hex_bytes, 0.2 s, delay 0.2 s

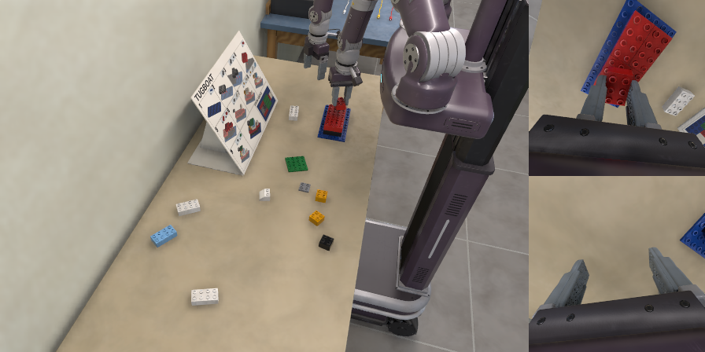R 206 870 1441, 1 100 -1, 47 -1 -88, 85. L 279 861 1231, 1 100 -1, -99 1 -10, 30. Base. Camera 954, 1 71 71, 100 -2 0

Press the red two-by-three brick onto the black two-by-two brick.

8008008008008008001746EC7D782A8027E9970CB0800800800
